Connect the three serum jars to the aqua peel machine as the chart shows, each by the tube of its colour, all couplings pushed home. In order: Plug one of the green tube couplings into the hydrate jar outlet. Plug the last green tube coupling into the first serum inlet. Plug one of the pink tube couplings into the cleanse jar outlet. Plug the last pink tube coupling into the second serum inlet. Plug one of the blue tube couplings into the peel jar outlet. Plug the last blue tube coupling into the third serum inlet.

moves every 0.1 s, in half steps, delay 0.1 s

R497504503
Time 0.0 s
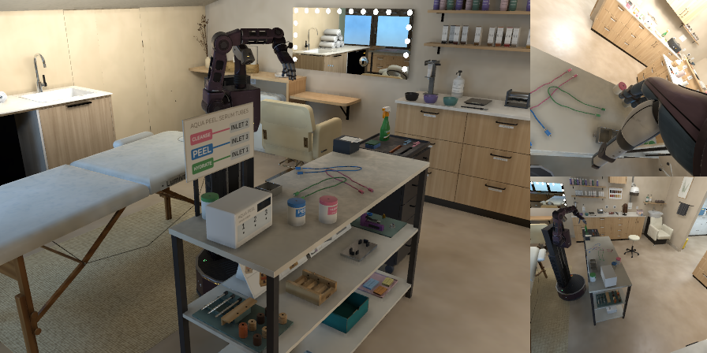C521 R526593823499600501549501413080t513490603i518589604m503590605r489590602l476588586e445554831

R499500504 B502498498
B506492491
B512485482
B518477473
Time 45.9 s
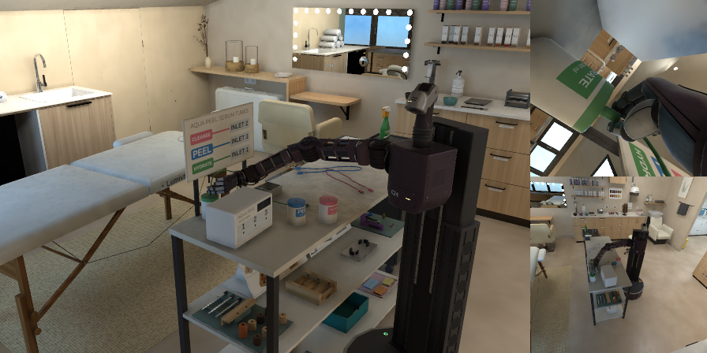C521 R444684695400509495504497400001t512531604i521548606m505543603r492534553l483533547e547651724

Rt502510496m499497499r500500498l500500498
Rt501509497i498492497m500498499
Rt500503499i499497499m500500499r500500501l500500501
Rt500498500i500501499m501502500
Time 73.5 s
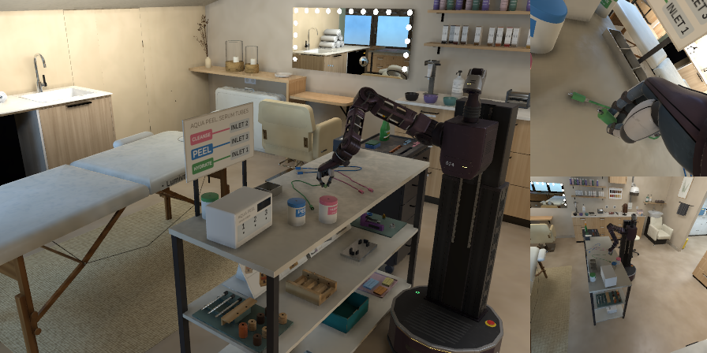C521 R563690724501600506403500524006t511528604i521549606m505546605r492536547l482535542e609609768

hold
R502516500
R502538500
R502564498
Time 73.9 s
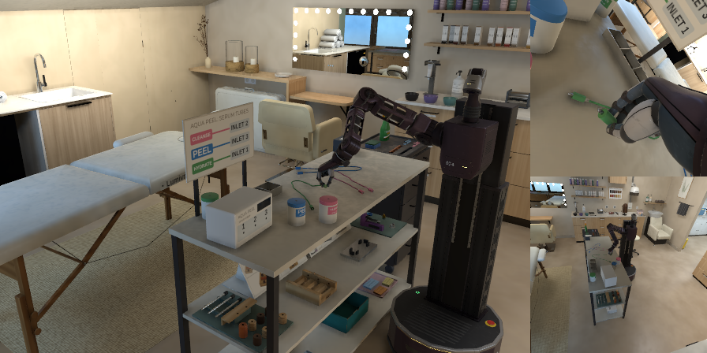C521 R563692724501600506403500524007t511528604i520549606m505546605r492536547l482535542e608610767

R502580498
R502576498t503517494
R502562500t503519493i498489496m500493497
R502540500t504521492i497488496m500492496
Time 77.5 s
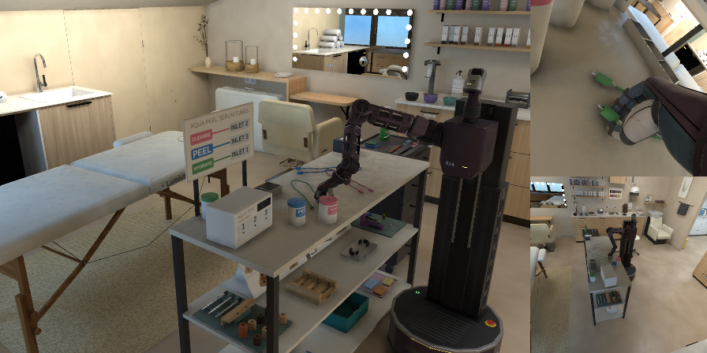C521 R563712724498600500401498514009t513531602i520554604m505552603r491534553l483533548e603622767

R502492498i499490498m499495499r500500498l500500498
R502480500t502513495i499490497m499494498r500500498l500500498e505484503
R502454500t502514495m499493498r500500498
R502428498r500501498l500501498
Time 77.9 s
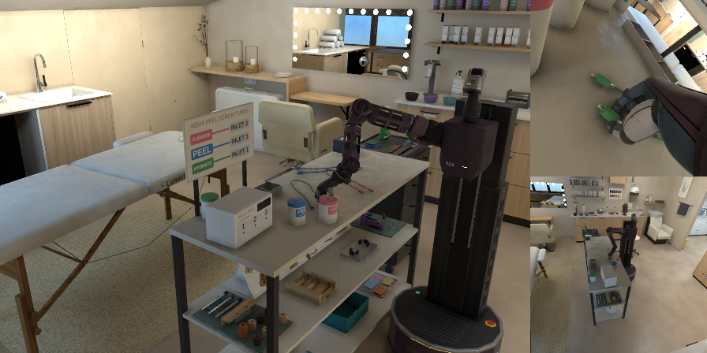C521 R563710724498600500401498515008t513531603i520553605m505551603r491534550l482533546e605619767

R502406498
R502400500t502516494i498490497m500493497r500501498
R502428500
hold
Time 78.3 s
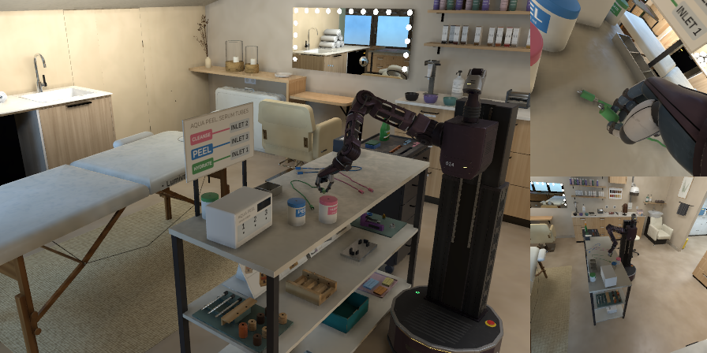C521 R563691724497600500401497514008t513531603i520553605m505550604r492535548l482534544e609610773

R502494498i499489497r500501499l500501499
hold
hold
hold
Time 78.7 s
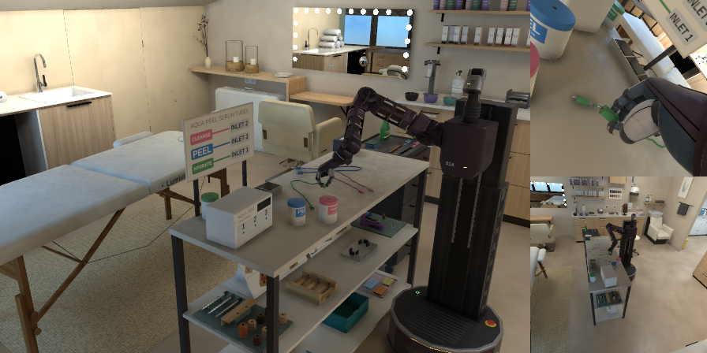C521 R563691724498600500401498514008t513531603i520552605m505550604r492536547l482535543e609610773

hold
R497488503505496505500
R494474507512490511500
R491450514521478519500
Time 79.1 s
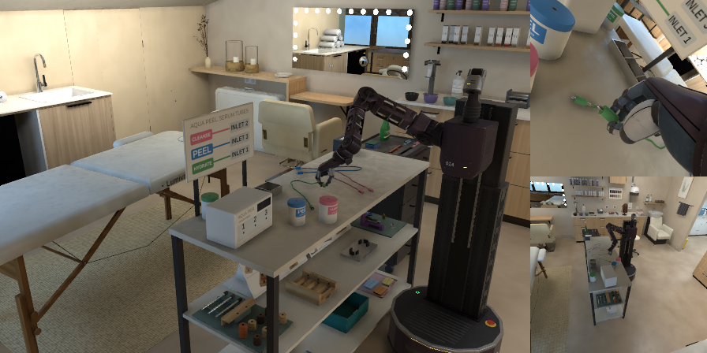C521 R562689725494600503401494512008t513531603i520552605m505550604r492536547l482535543e610608773

R485432521529470525500
R480420528535464530500e531458517
R477418532540460535500e534456522
R474418535541458537500e535462528
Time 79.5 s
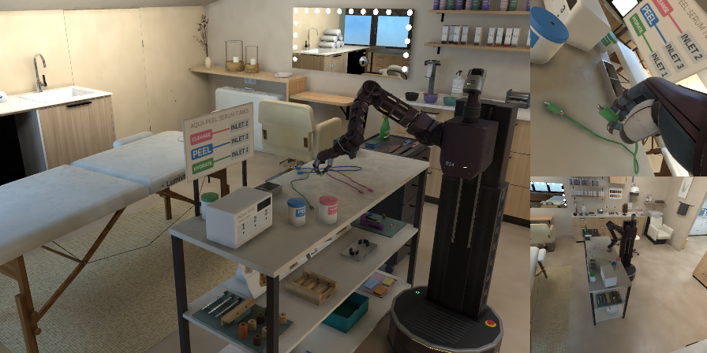C521 R557674731472594521404475484008t513531603i520552605m505550604r492536547l482535543e616601777

R474426537540460535500
R473436539538462533500
R476446538535466530500
R480460528528474524500
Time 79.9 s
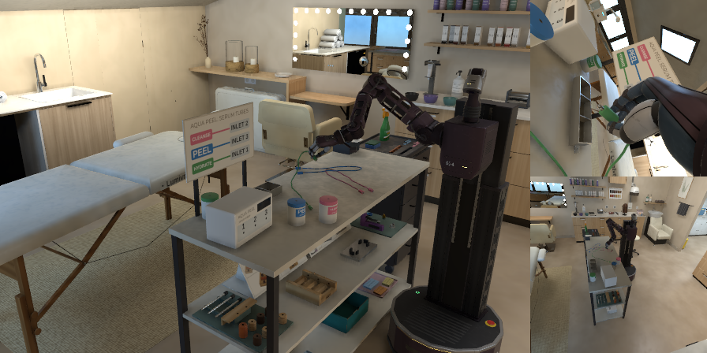C521 R550659740443575533422462450008t513531603i520552605m505550604r492536547l482535543e622596784

R486472517519484516500
R494486507509492508500
R500494502
hold
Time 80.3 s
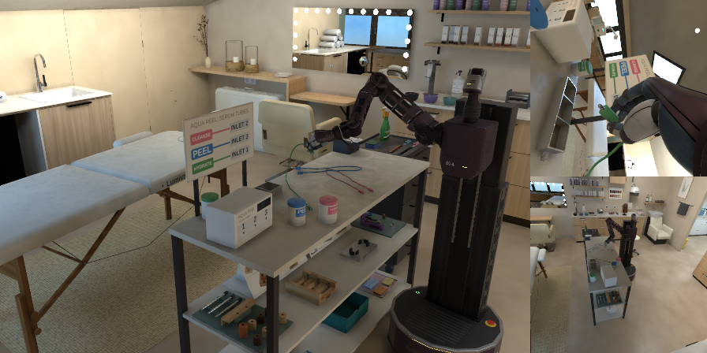C521 R548656742437570534427462444007t513531603i520552605m505550604r492536547l482535543e624596787

hold
hold
hold
hold
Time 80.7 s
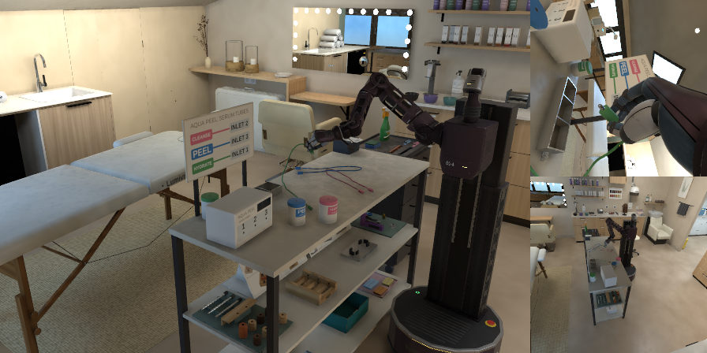C521 R548657742437570534427462444007t513531603i520552605m505550604r492536547l482535543e624596787

hold
B502500500
B508500500
B517501500
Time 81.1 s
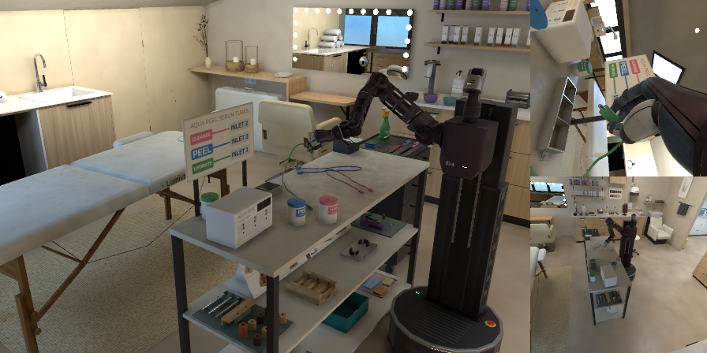C521 R547656741437570534427461444007t513531603i520552605m505550604r492536547l482535543e623596786

B526502500
R496502491502500500500 B535502500
B543502500
B550503500
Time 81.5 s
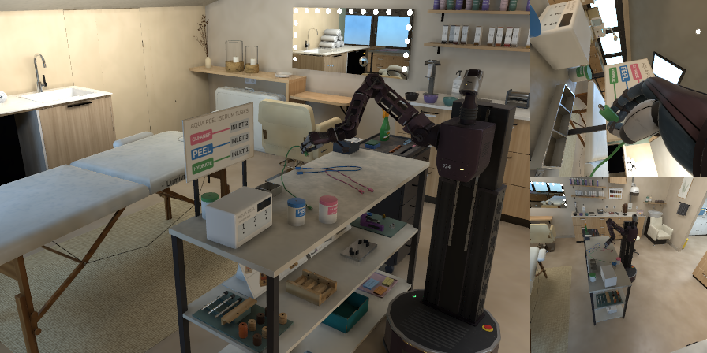C521 R537656728437570534427461444007t513531603i520552605m505550604r492536547l482535543e613596775

R500500498 B556503500
B561504500
B565504500
B567504499
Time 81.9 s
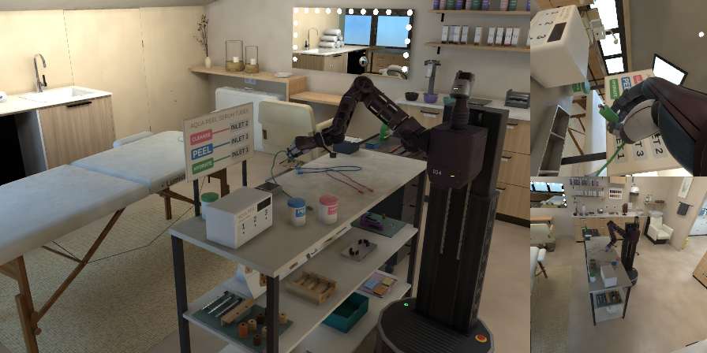C521 R522657710437570534427461444007t513531603i520552605m505550604r492536547l482535543e597596755

B569504499
B570504500
B568504500
B566503500
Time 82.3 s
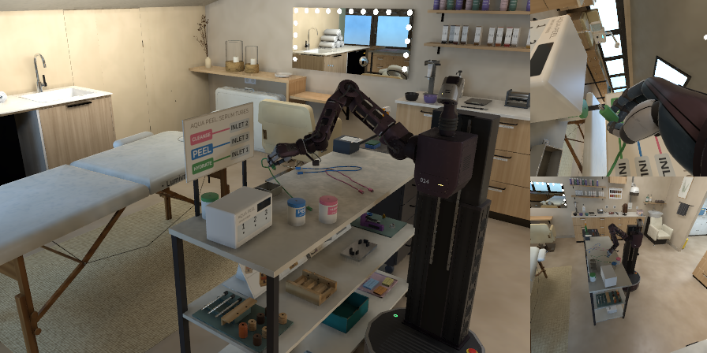C521 R503657687437570534427462444007t513531603i520552605m505550604r492536547l482535543e578596733

B563503500
B558503500
B553503500
B546503500
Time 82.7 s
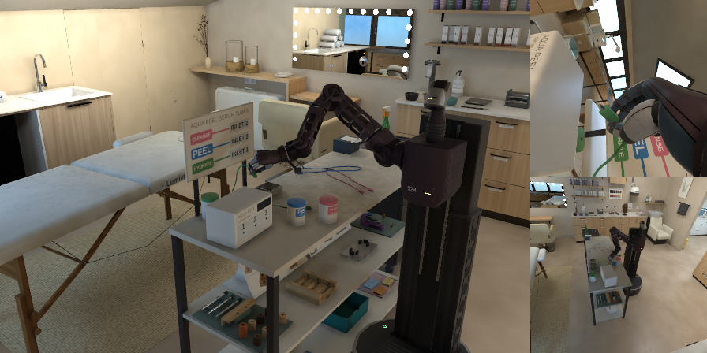C521 R486657668437570534427462444007t513531603i520552605m505550604r492536547l482535543e562596713

B538503500
B530502500
B522501500
B513500500
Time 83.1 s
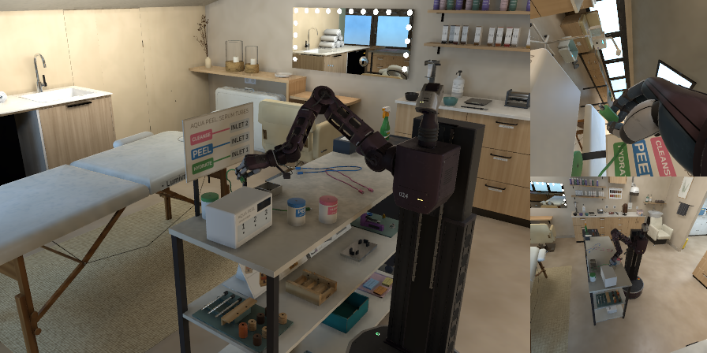C521 R477657657437570534427462444007t513531603i520552605m505550604r492536547l482535543e553596703

hold
hold
hold
hold
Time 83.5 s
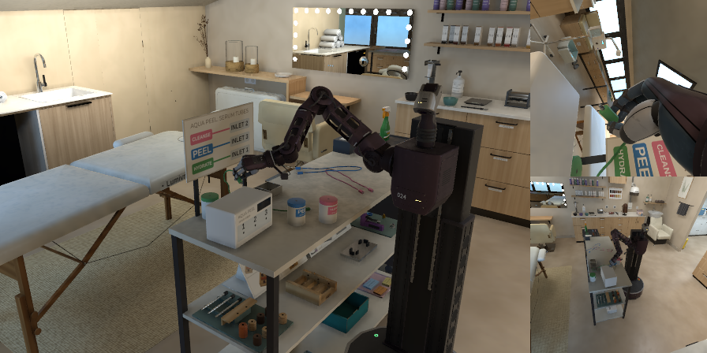C521 R477656657437570534427461444007t513531603i520552605m505550604r492536547l482535543e552596702

hold
hold
hold
hold
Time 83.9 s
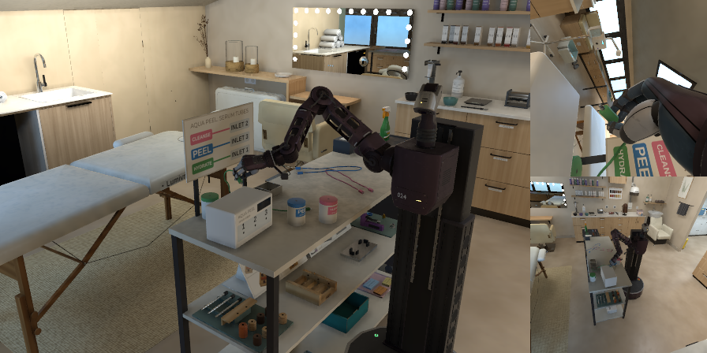C521 R477657657437570534427462444007t513531603i520552605m505550604r492536547l482535543e552596702

hold
hold
hold
hold
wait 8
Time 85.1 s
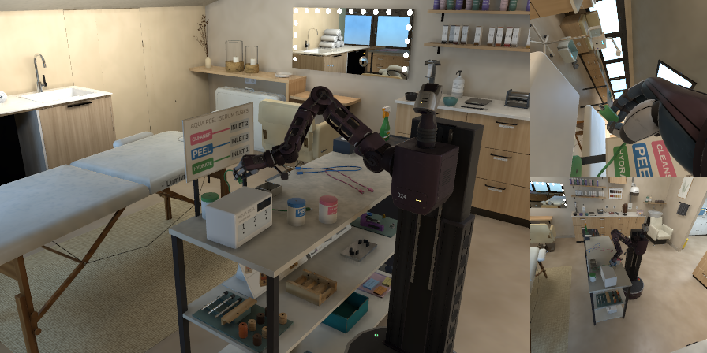C521 R477657657437570534427462444007t513531603i520552605m505550604r492536547l482535543e552596702

hold
R498492508505494505500
R492486517514486511500
R480476535524476521500
R470472547533466529500
R461474559538460535500e521536566
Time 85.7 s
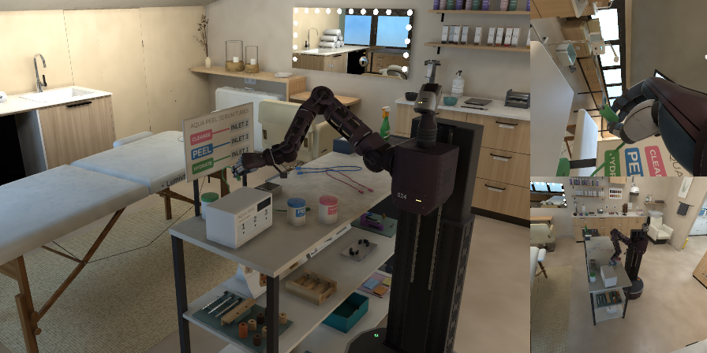C521 R473653661427559533438462432007t513531603i520552605m505550604r492536547l482535543e555598709

R453484566541456537500e517556573
R451498567541458537500e511578574
R449514565539460537500e505602573
R453528559534466532500
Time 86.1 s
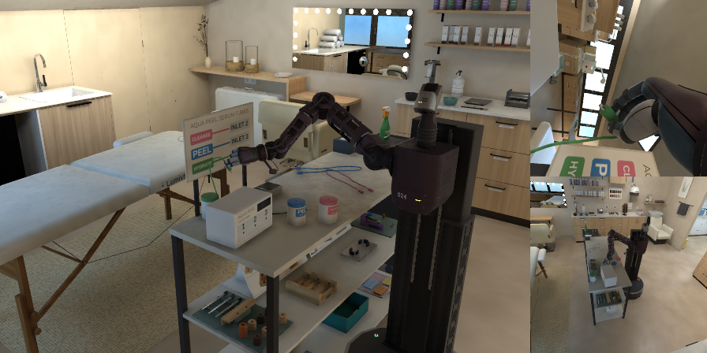C521 R463650674407531521470472409007t513531603i521552605m505549604r492536547l482535543e558612723

R458538552529472525500
R461540547526478522500e485572513
R459550547524480520500e471548490
R457566548523480519500
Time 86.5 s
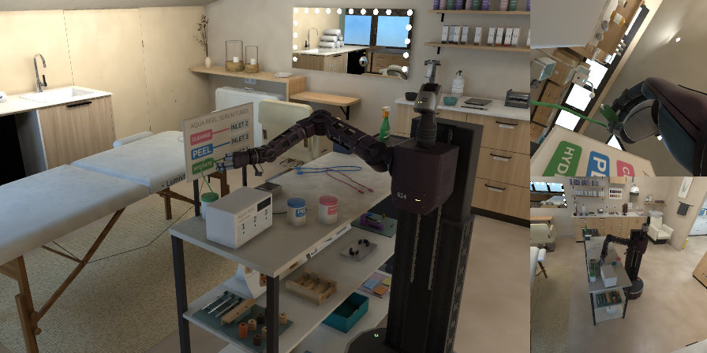C521 R454657685401511508491487401007t512531603i521552605m505549603r492536547l482535543e555627727

R462574545517480514500
R472562535512486509500
R486538519
R496514507503500503500
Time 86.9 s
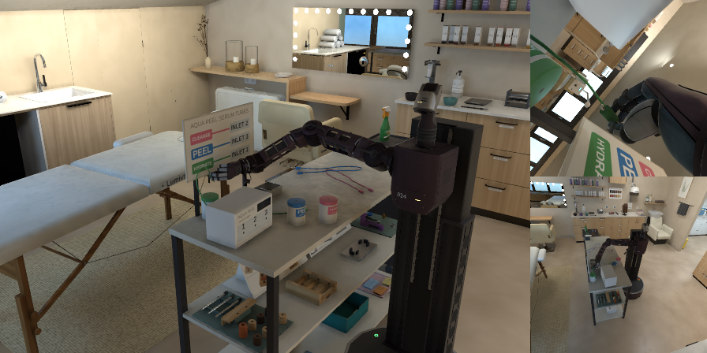C521 R447669693400502497503497400007t512531603i521552605m505549603r492536547l482535543e549637723

hold
R502498498
R500500498500500500500
hold
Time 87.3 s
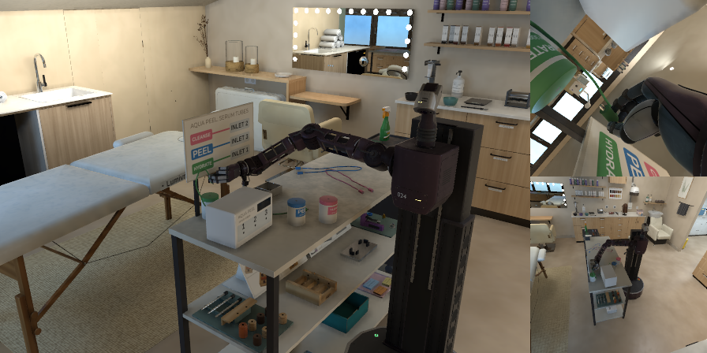C521 R446671694400502497503498400007t512531603i521552605m505549603r492536547l482535543e548638723

hold
hold
hold
R503498497
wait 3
